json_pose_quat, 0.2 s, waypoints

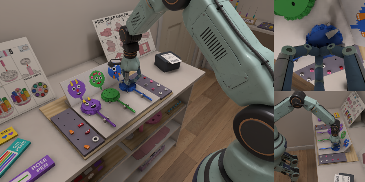R 517 -205 61, -1 0 -100, 35 -94 0, 0, tips 0 -7 133, 6 4 133, -7 3 133. Base. Camera 60 393 606, 44 -65 -62, -80 -59 4
{"arm": {"position": [0.517, -0.205, 0.061], "rotation": [0.001, -0.984, -0.176, 0.003], "gripper": 0.000, "thumb": [0.000, -0.007, 0.133], "index": [0.006, 0.004, 0.133], "middle": [-0.007, 0.003, 0.133]}, "base": [0.000, 0.000, 0.000]}

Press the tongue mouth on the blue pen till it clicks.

{"arm": {"position": [0.517, -0.205, 0.059], "gripper": 0.001, "thumb": [0.000, -0.004, 0.131], "index": [0.002, 0.001, 0.130], "middle": [-0.002, 0.001, 0.130]}}
